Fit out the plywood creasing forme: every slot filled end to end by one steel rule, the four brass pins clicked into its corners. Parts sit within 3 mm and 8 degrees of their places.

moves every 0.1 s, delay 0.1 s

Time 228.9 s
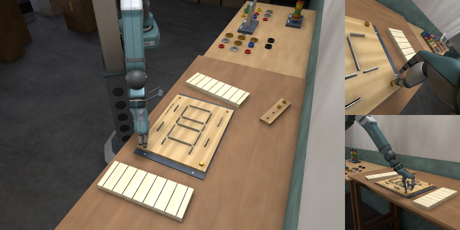C542 R473678415500600500508500400010t515529626i515565626m506543574e462558499

hold
R502494501t500497499i500502500
R507486503500499500500
R517482507500496500500t500498500
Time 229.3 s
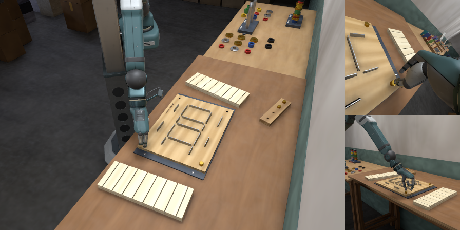C542 R473677415500600500508500400011t515529625i515565626m506544574e462557500

R531485513500494500500
R542490517500492500500
R548496519500490500500
R551499520500490500500
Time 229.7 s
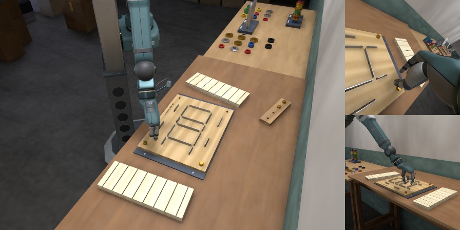C542 R482672419500600500514500401014t515526624i515567626m506544574e467552504

R552500520500490500500
R552500521500490500500
R552500521500490500500
R553500521500490500500
